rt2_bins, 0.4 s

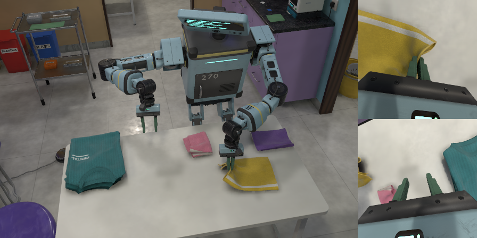R 408 -414 1050, 40 -4 -91, -10 -100 0, 46. L 573 -53 881, 27 -7 -96, -11 -99 4, 6. Base. Camera 1656 -416 2172, -75 9 -65, 15 99 -5

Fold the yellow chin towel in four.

0 128 128 128 128 128 128 148 131 146 148 103 131 128 245 128 128 128
